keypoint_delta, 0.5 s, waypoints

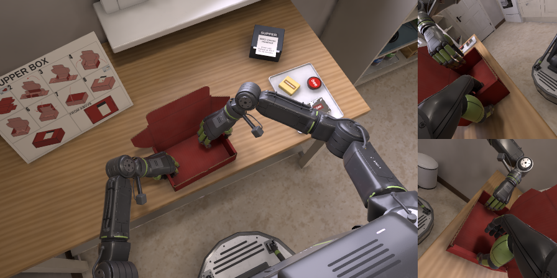R 35 1018 415, 3 100 2, -91 3 -41, 50, tips 15 14 124, 21 80 126, 4 79 125, -12 80 122, -27 81 109. L -133 1081 309, 4 100 2, -91 4 -41, 10, tips 15 -36 123, 21 -61 125, 4 -60 124, -12 -59 121, -28 -60 109. Base. Camera 1885, 1 92 38, 100 -1 0

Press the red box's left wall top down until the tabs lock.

R501508500504500501495501499t500500500m499500500r500500500l500501500 L500478506440501472554498524t500533501i500471500m500469501r500469501l500467499 B500500500
